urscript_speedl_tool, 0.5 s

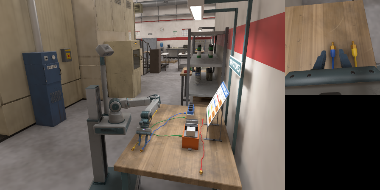R -23 754 1276, -15 82 -56, -96 0 27, 36. Base. Camera 800, -1 28 96, 100 3 0

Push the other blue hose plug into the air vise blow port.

speedl(in_tool([-0.006, 0.001, 0.025, 0.02, -0.01, -0.04]), a=5)
rq_move(173)
set_base([0.000, 0.000, 0.000])
